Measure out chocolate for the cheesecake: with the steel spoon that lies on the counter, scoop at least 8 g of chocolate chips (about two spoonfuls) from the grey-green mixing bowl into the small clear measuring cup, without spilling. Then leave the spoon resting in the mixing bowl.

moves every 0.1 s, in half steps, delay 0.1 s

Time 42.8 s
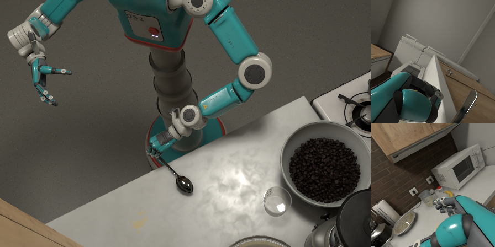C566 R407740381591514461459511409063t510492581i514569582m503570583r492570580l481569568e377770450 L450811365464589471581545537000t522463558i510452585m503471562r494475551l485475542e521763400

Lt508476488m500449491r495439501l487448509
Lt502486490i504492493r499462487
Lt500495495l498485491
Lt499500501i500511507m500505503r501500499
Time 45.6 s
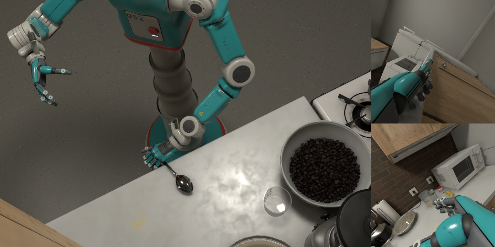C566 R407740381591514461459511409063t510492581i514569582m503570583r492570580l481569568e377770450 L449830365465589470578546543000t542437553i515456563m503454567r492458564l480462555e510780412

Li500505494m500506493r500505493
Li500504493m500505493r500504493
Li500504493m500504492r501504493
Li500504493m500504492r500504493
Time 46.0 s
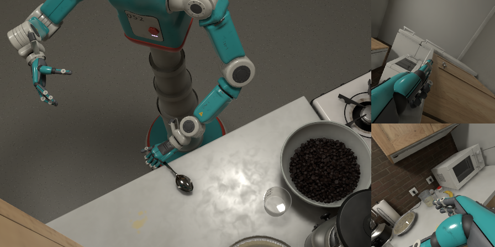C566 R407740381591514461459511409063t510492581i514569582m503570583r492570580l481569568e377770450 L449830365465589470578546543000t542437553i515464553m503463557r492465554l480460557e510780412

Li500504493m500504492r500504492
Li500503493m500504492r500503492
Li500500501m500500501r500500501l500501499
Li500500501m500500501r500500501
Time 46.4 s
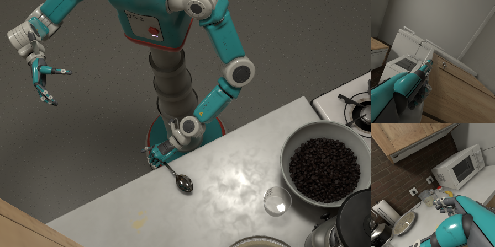C566 R407740381591514461459511409063t510492581i514569582m503570583r492570580l481569568e377770450 L449830365465589470578546543000t542437553i515468546m503467548r492469545l480460557e510780412

Li501500500m501500500r500499500l500502499
Li500500499m500500499r500500499l500502499
hold
Li500500499m500500499r500500499l500501499
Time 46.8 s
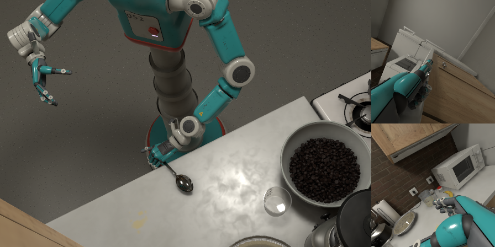C566 R407740381591514461459511409063t510492581i514569582m503570583r492570580l481569568e377770450 L449830365465589470578546543000t542437553i515468548m503467549r492468547l480462556e510780412

Lr500500499
hold
hold
Ll500501499
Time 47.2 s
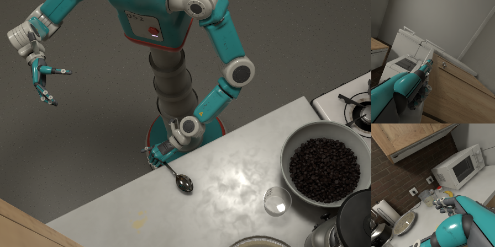C566 R407740381591514461459511409063t510492581i514569582m503570583r492570580l481569568e377770450 L449830365465589470578546543000t542437553i515468547m504467548r492469546l480463555e510780412

hold
Li500500499m500500499r500500499
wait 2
L500498502m500500499
L498498504l500501499
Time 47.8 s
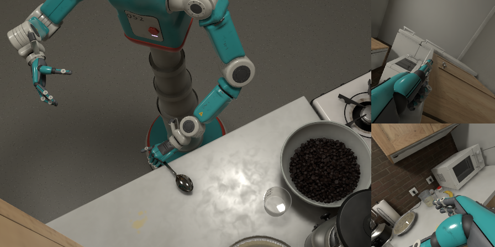C566 R407740381591514461459511409063t510492581i514569582m503570583r492570580l481569568e377770450 L449830365465589470578546543000t542437553i515468546m504467547r492469545l480463554e510780412

L498498506
Li500500499m500500499r500500499
hold
hold
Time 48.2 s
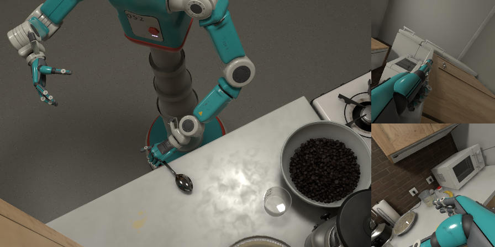C566 R407740381591514461459511409063t510492581i514569582m503570583r492570580l481569568e377770450 L448830365465589470578546543000t542437553i515468546m504467546r492469545l480464553e510780412

Ll500501499
hold
Li500500499m500500499r500500499
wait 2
Li500500499m500500499r500500499
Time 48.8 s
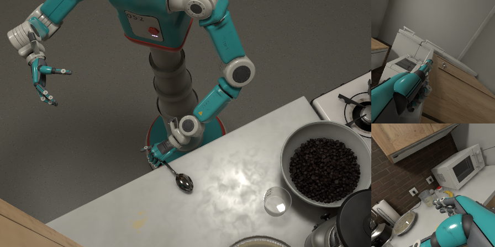C566 R407740381591514461459511409063t510492581i514569582m503570583r492570580l481569568e377770450 L448830365465589470578546543000t542437552i515468546m504467546r492469543l480465552e510780412

hold
Lm500500498r500500499
Li500500498r500500499
Lr500500499
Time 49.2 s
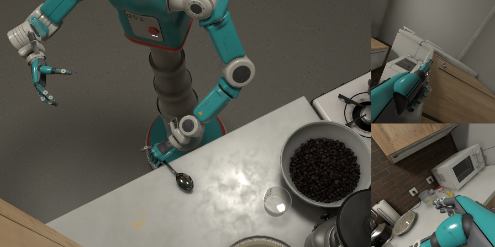C566 R407740381591514461459511409063t510492581i514569582m503570583r492570580l481569568e377770450 L448830365465589470578546543000t542437552i515468546m504467545r492469542l480465552e510780412

Lm500500498r500500499
Lm500500499l500501498
Li500500498m500500499r500500499
Lm500500498
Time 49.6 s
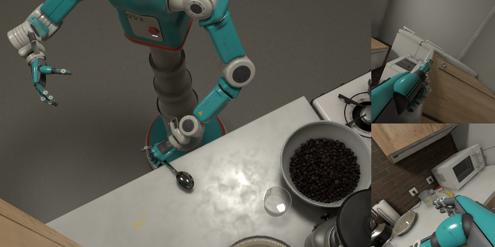C566 R407740381591514461459511409063t510492581i514569582m503570583r492570580l481569568e377770450 L448830365465589470578546543000t542437552i515469544m504468543r492469541l480465552e510780412

Li500500497m500499497r500500498l500501499
Ll500501499
L500498502i500500497m500499497r500500498
L502486500r500499498l500501499
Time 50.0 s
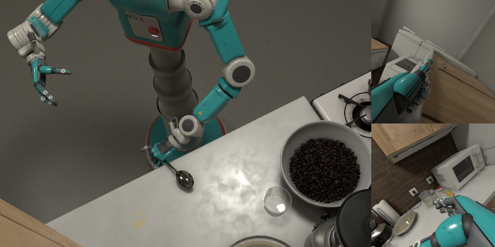C566 R407740381591514461459511409063t510492581i514569582m503570583r492570580l481569568e377770450 L448830366465589470578546543000t542437552i515469542m504468541r492469540l481467550e510780412

L504462498i500500497m500499497l500501499
L504442498r500499498l499501499
L504436500m500499497e532438445
L500438496498494506500i500500499m500500499r500500499l500501499e523452462
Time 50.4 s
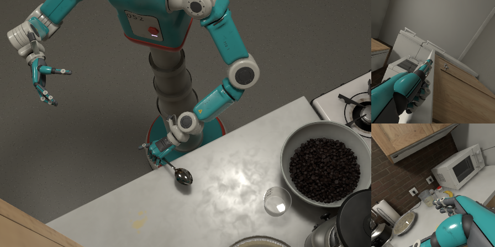C566 R407740381591514461459511409063t510492581i514569582m503570583r492570580l481569568e377770450 L448823365465589470578546543000t542437552i515470541m504468540r492469539l481468549e514775407

L495444486495486514500l500501498
L490450477492478521500m500499499r500500499
L490458469492474523500i500499498
L491462465492472525500i500499497m500499497r500499498l500501499
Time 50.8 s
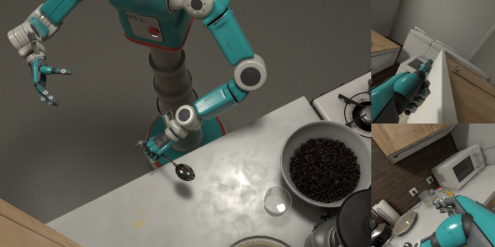C566 R407740381591514461459511409063t510492581i514569582m503570583r492570580l481569568e377770450 L447812362460584464569553548000t542437552i515470541m504469540r492470538l481469547e517769403

L495464464492472525500l500501499
L499464464490472525500r500499498
L501464464490472525500i501499497m500499497l500500499
L505464461492472525500r499499498l500500499
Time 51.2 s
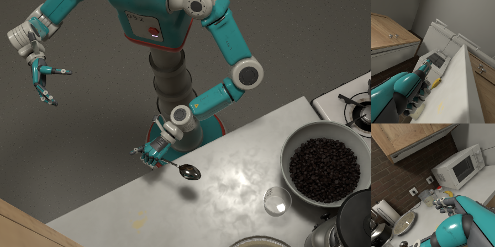C566 R407740381591514461459511409063t510492581i514569582m503570583r492570580l481569568e377770450 L445803353454573449545568557000t542436552i515470540m504469539r492470537l481470546e513775407

L507462461492472525500l500500499
L511462461490472525500i500499497m500499497r500499498l500500499e478510500
L515462463490472525500r500499498l500500499
L519460462492472525500r500499498l500500499
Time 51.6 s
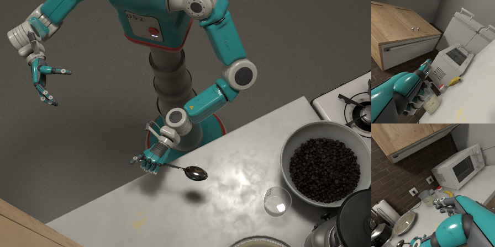C566 R407740381591514461459511409063t510492581i514569582m503570583r492570580l481569568e377770450 L447796345453562437523577560000t542436552i515470539m504469538r492471536l481470545e510778408

L523460462492472523500m500499497r500499498l500500499
L527460462492472523500r500499498l500500499
L531460462492472525500r500499498l500500499
L537462459492472525500r500499498l500500499
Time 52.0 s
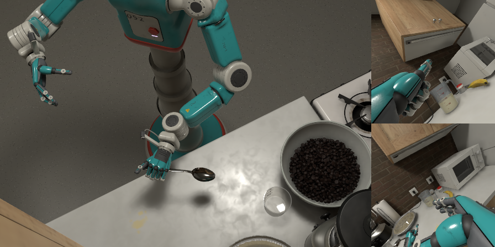C566 R407740381591514461459511409063t510492581i514569582m503570583r492570580l481569568e377770450 L451788336458551425497582557000t542436552i515471539m504470537r492471535l481470543e506779407

L545462458494472525500r500499498l500500499
L557462460496470522500l500500499
L571462462496470522500r500499498l500500499
L584464469496468520500l500500499
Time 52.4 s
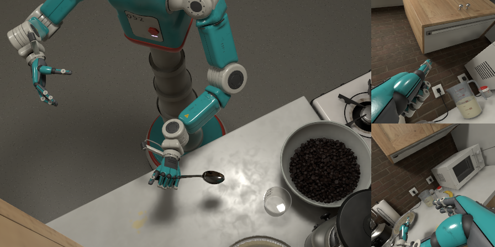C566 R407740381591514461459511409063t510492581i514569582m503570583r492570580l481569568e377770450 L461780327466540415471582550000t541436552i515471538m504470537r492471533l481470542e503779405

L594466477495468518500l500500499e519488492
L601470486495470518500r500499498l500500499e528486498
L606472494495472516500l500500499
L606476502497474514500l500500499
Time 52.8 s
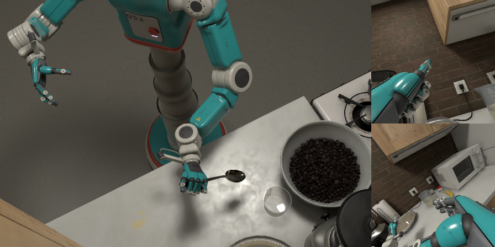C566 R407740381591514461459511409063t510492581i514569582m503570583r492570580l481569568e377770450 L483772320482533407448577537000t541436552i515471538m504470537r492472532l481470541e509776405

L607480506499478514500r500499498l500500499
L607480510499482516500l500500499
L607480512499486516500l500500499
L605486510501492518500l500500499e551472516
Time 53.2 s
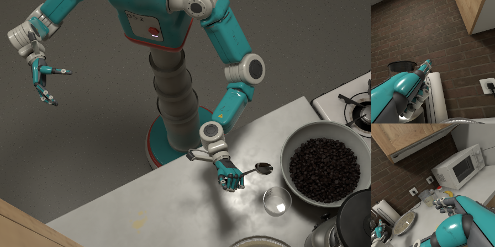C566 R407740381591514461459511409063t510492581i514569582m503570583r492570580l481569568e377770450 L502769321492531405436571529000t541436552i515471538m504470537r492472532l481470540e516774408

L603494508506498522500l500500499
L595508507510508523500l500500499
L579526506516516523500l500500499
L561536505518520521500l500500499
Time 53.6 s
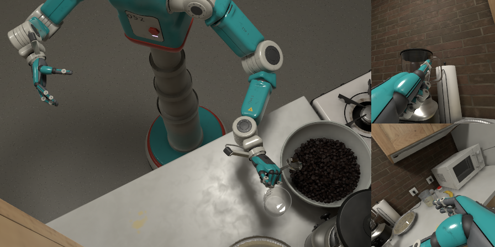C566 R407740381591514461459511409063t510492581i514569582m503570583r492570580l481569568e377770450 L524768322488533406426560531000t541436552i515471538m504470537r492472532l481470538e527768412

L549536506517522519500l500500499
L533526506513518513500
L514512505l500500499
L500502504502502502500
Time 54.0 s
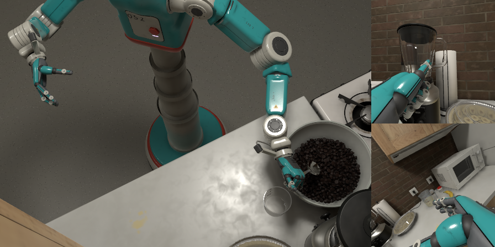C566 R407740381591514461459511409063t510492581i514569582m503570583r492570580l481569568e377770450 L534775323470540414425545548000t541436552i515471538m504470537r492472532l481470537e531764414

L496498504l500500499
hold
Ll500500499
hold
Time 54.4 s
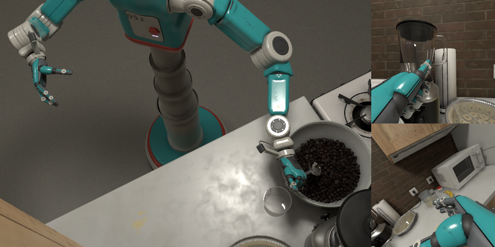C566 R407740381591514461459511409063t510492581i514569582m503570583r492570580l481569568e377770450 L534776323469541414425544549000t541436552i515471538m504470537r492472532l481470536e531764414

L498498506
L496498506l500500499
hold
hold
Ll500500499
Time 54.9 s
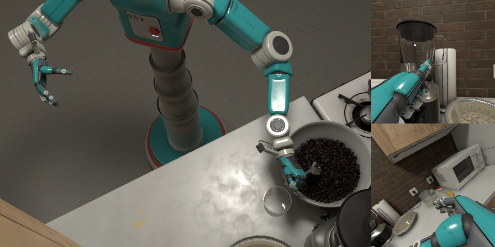C566 R407740381591514461459511409063t510492581i514569582m503570583r492570580l481569568e377770450 L534776323469541414425544549000t541436552i515471538m504470537r492472532l481470535e531764415

hold
L498500506500502498500
L501518510502508496500l500500499
L505538514504514496500
L509544517502516498500
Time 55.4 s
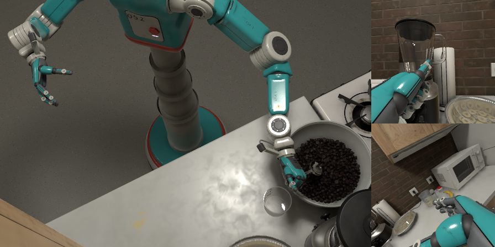C566 R407740381591514461459511409063t510492581i514569582m503570583r492570580l481569568e377770450 L534779324466542416427545552000t541436552i515471538m504470537r492472532l481470534e530765415

L514536521500514502500
L522524524499512510500l500500499
L528512526497510516500
L532504526495508516500
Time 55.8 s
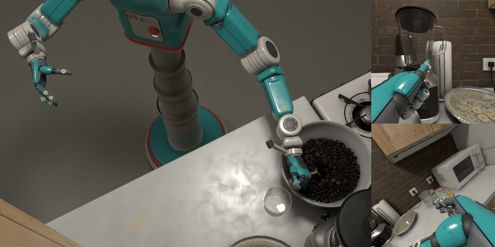C566 R407740381591514461459511409063t510492581i514569582m503570583r492570580l481569568e377770450 L538786328456541420431542559000t541436552i515471538m504470537r492472532l481471534e524773416

L532504526497508514500
L532504524501508508500l500500499
L530506520504506502500
L525512512510504493500
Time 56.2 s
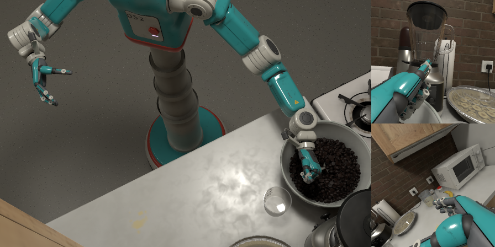C566 R407740381591514461459511409063t510492581i514569582m503570583r492570580l481569568e377770450 L544787332449537422431537563000t542436552i515471538m504470537r492472531l481471533e525772416

L519516507513502487500
L510520501516498477500
L502524498516496471500l500500499
L502522498515494467500
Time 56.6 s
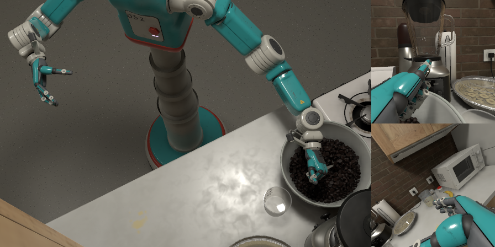C566 R407740381591514461459511409063t510492581i514569582m503570583r492570580l481569568e377770450 L548792333456552427437539567000t541436552i515471538m504470537r492472531l481471532e527769414

L504518498513494465500
L504512498511492463500
L502508498509492463500
L500506498507492463500
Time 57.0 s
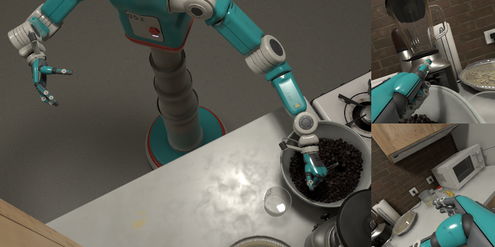C566 R407740381591514461459511409063t510492581i514569582m503570583r492570580l481569568e377770450 L549796332472566430443547567000t541436552i515471538m504470537r492472531l481471532e527769414

L500504498507494463500
L500500498507494463500
L500492496503494464500
L498482494499494464500l500499499
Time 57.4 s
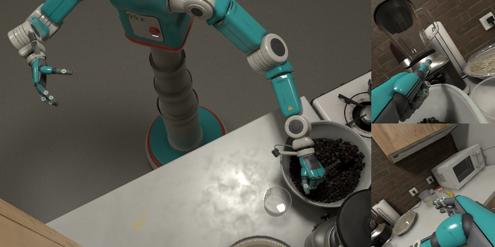C566 R407740381591514461459511409063t510492581i514569582m503570583r492570580l481569568e377770450 L550797330494574433454558567000t541436552i515471538m504470537r492472531l481471532e529767415

L491474493498496468500
L479474492496498474500
L465480489497500482500
L445488490499510490500
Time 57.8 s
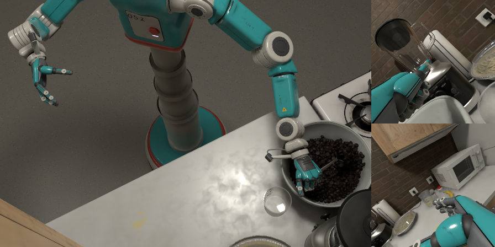C566 R407740381591514461459511409063t510492581i514569582m503570583r492570580l481569568e377770450 L548793328511572431465568565000t541436552i515471538m504470537r492472531l481471531e531763414

L429494491500520498500
L420498498500528502500
L416498502500532502500
L418496506502534502500
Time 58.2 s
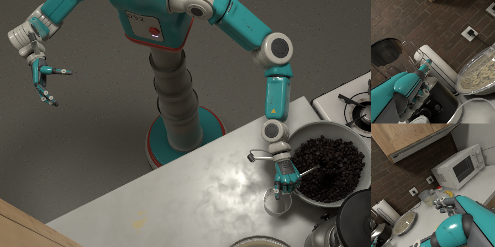C566 R407740381591514461459511409063t510492581i514569582m503570583r492570580l481569568e377770450 L533792326502571430477568569000t541436552i515471538m504470537r492472531l481471531e531763414

L418496506502536502500
L420498508500536502500
L422498508500536502500
L428498508500534502500
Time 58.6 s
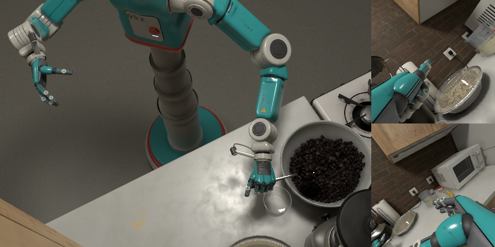C566 R407740381591514461459511409063t510492581i514569582m503570583r492570580l481569568e377770450 L516792327484572432494568573000t541436552i515471538m504470537r492472531l481471531e530765414

L430500507498532502500
L434508507498530502500
L438514505498528502500e451544494
L446518504498526504500e445542492
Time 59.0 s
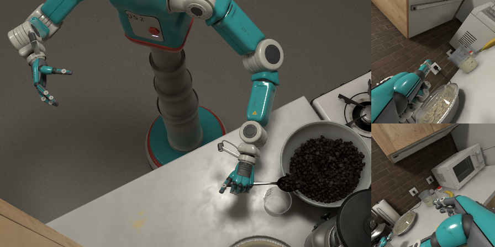C566 R407740381591514461459511409063t510492581i514569582m503570583r492570580l481569568e377770450 L500793328466571438511568572000t541436552i515471538m504470537r492472531l481471531e523772413

L454518506498522504500
L472510504498514502500
hold
hold
